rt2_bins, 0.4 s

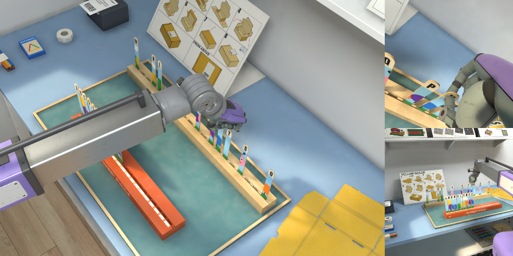R 878 95 140, -7 2 -100, 99 15 -6, 0, tips 17 41 103, 20 51 102, 7 32 76, -8 28 69, -16 30 59. Base. Camera 464 -601 1101, 27 58 -77, 92 -38 4

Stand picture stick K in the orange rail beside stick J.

0 128 128 133 128 128 128 255 128 128 128 128 128 128 128 128 126 128 128 126 128 129 127 128 128 128
